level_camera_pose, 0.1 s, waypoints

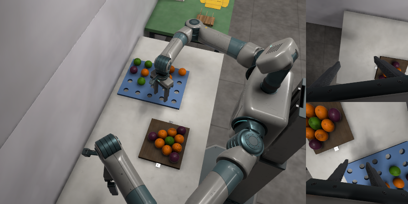R 69 1155 876, 1 100 0, -69 1 72, 67. L -127 1006 357, 0 100 0, -2 0 100, 128. Camera 2079, 2 81 58, 100 -2 0
R517789469501600500431501572067 L468751339500600500498500600128

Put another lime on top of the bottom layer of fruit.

R507791484500600500432500573067 L468751339501600500499500600128
